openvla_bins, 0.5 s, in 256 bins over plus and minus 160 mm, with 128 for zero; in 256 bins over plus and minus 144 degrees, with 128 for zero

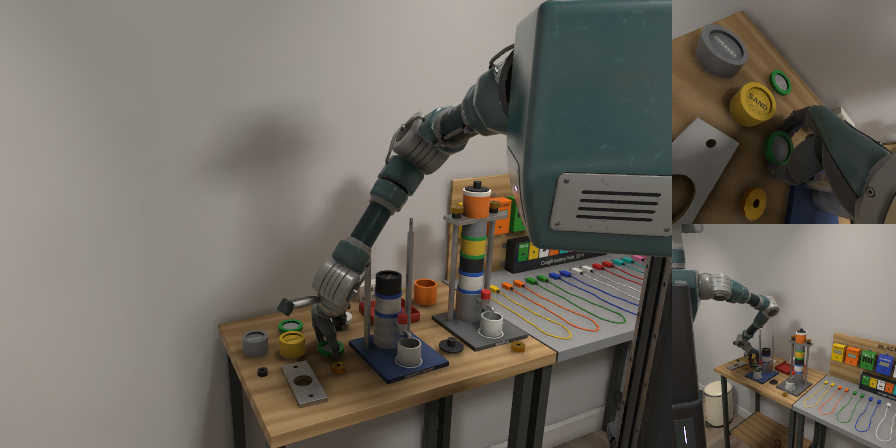R -13 266 1120, 18 92 34, -33 -27 91, 51, tips 15 14 124, 24 80 125, 6 80 125, -10 40 64, -21 39 57. Base. Camera 595, -1 -96 -29

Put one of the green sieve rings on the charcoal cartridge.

127 108 124 128 128 128 95 128 128 128 128 126 127 128 127 128 128 128 124 128 128 126 128 128 128
